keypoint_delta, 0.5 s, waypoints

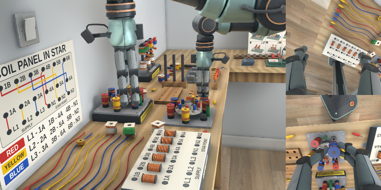R 198 368 1081, 0 100 -1, -30 -1 -95, 20, tips 0 -20 145, 12 18 147, -12 17 147. L -46 207 662, 0 100 0, -13 0 99, 126, tips 0 75 145, 12 -74 147, -12 -74 147. Base. Camera 1288, -2 32 95, 100 5 0

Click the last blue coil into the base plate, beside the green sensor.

R500546500492500485506500512t500512495i500490497m500490496 L501500501 B500500500
